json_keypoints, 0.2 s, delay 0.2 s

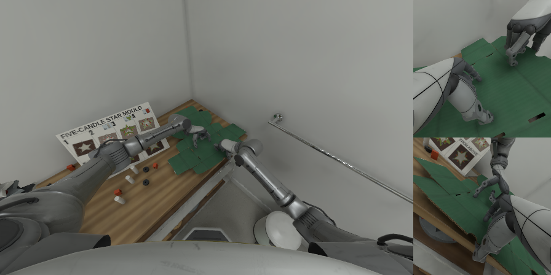R 573 -72 32, 13 16 -98, 61 76 21, 30, tips 14 19 122, 17 83 123, 7 47 80, -11 44 72. L 654 39 24, -27 -20 -94, -60 80 0, 54, tips 11 -2 134, 17 -99 135, 7 -47 80, -11 -43 71. Base. Head 2 51. Camera 132 2 730, 63 2 -78, 3 -100 0
{"right": {"points": [557.5, -91.8, 149.6, 557.8, -91.4, 27.0, 588.4, -53.4, 37.4], "thumb": [14.4, 18.8, 122.5], "index": [16.6, 82.5, 123.1], "middle": [6.5, 47.2, 80.2], "ring": [-10.6, 43.6, 71.7]}, "left": {"points": [686.6, 62.9, 136.9, 631.7, 68.2, 24.1, 675.8, 8.8, 24.1], "thumb": [10.7, -2.5, 133.6], "index": [16.6, -98.5, 135.3], "middle": [6.5, -46.9, 80.4], "ring": [-11.1, -43.1, 71.2]}, "base": [0.0, 0.0, 0.000], "head": [0.028, 0.888]}

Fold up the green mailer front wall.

{"right": {"points": [557.3, -91.3, 150.2, 557.3, -91.2, 27.6, 588.2, -52.8, 38.0], "thumb": [14.5, 18.0, 122.4], "index": [16.9, 82.3, 123.5], "middle": [6.5, 47.2, 79.6], "ring": [-10.6, 42.9, 71.2]}, "left": {"points": [684.6, 64.4, 121.4, 630.2, 69.6, 8.4, 674.0, 10.5, 8.5], "thumb": [11.1, -3.4, 133.8], "index": [16.7, -98.8, 135.3], "middle": [6.6, -46.9, 80.5], "ring": [-11.1, -43.1, 71.3]}, "base": [-0.1, 0.0, 0.000], "head": [0.027, 0.886]}
